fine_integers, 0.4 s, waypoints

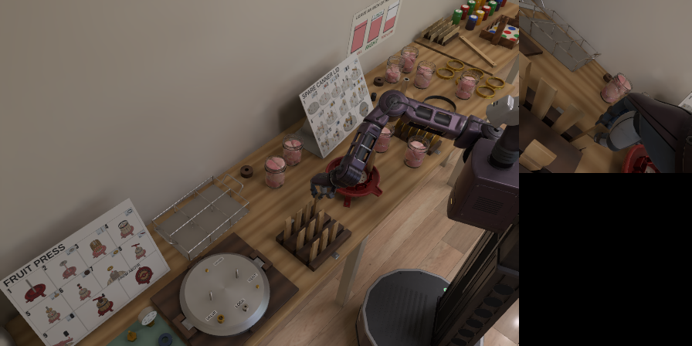R 535 30 127, 0 0 -100, 92 -38 0, 5, tips 13 28 105, 21 46 106, 5 46 106, -8 34 55, -18 33 49. Base. Camera 341 1029 1331, 26 -62 -74, -92 -39 0
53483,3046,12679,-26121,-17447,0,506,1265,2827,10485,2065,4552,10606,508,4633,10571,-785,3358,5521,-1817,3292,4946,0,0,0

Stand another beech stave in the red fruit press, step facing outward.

53503,2726,16492,-25960,-17665,12,0,1277,3719,10330,1944,4468,10485,510,4190,10444,-809,3359,5179,-1717,3292,4745,1,-11,-1
